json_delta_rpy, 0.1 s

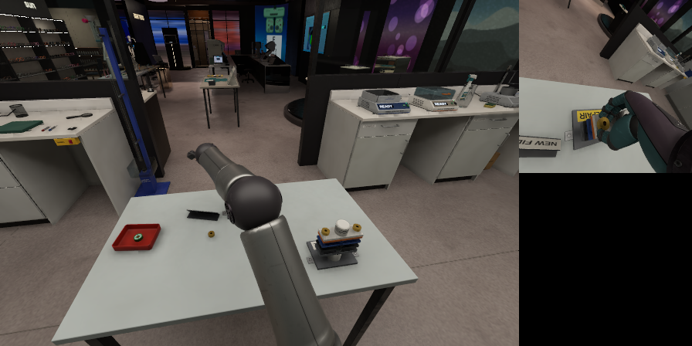R 737 75 152, 0 0 -100, 74 -67 0, 19, tips 13 31 124, 24 64 125, 5 64 126, -9 40 60, -21 40 54. Base. Camera 30 132 672, 81 -22 -54, -26 -97 0

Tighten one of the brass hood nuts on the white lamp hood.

{"arm": {"position": {"x": -0.5, "y": -0.6, "z": -0.3}, "rotation": {"roll": -0.1, "pitch": -0.1, "yaw": 10.5}, "grip": 0.27, "thumb": {"thumb_x": -0.1, "thumb_y": -1.7, "thumb_z": 0.3}, "index": {"index_x": 0.1, "index_y": 2.6, "index_z": 0.2}, "middle": {"middle_x": 0.0, "middle_y": 2.6, "middle_z": 0.3}}}
